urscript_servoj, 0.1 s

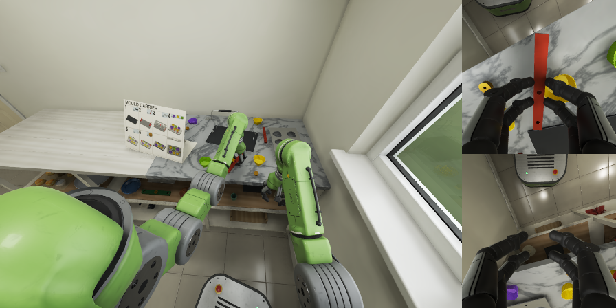R joints -25 -16 93 41 105 164 40, 458 -25 128, 0 0 -100, 0 100 0, 32, tips 18 -24 146, 18 24 147, -18 24 147, -18 -24 147. L joints 1 33 30 47 54 -141 -47, 642 204 65, 1 1 -100, 19 98 1, 14, tips 18 16 146, 18 -14 145, -18 -15 145, -18 15 145. Torso joints 705. Base. Head 21 46. Camera 110 30 693, 65 25 -72, 36 -93 0
servoj([-0.4305, -0.2712, 1.6225, 0.7123, 1.8361, 2.8708, 0.6964]) # right
rq_move(190) # right
set_thumb([0.018, -0.024, 0.146]) # right
set_index([0.018, 0.024, 0.147]) # right
set_middle([-0.018, 0.024, 0.147]) # right
set_ring([-0.018, -0.024, 0.147]) # right
servoj([0.0089, 0.5747, 0.5321, 0.8154, 0.9502, -2.4627, -0.8129]) # left
rq_move(226) # left
set_thumb([0.018, 0.016, 0.146]) # left
set_index([0.018, -0.014, 0.145]) # left
set_middle([-0.018, -0.015, 0.145]) # left
set_ring([-0.018, 0.015, 0.145]) # left
set_torso([0.705])
set_base([0.000, 0.000, 0.0000])
set_head([0.3656, 0.7971])

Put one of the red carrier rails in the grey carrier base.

servoj([-0.4289, -0.2612, 1.6139, 0.7090, 1.8382, 2.8691, 0.6967]) # right
rq_move(189) # right
set_thumb([0.018, -0.025, 0.147]) # right
servoj([0.0091, 0.5850, 0.5213, 0.8096, 0.9444, -2.4550, -0.8190]) # left
rq_move(255) # left
set_thumb([0.018, 0.013, 0.144]) # left
set_index([0.018, -0.009, 0.143]) # left
set_middle([-0.018, -0.009, 0.143]) # left
set_ring([-0.018, 0.010, 0.144]) # left
set_base([0.004, 0.000, 0.0034])
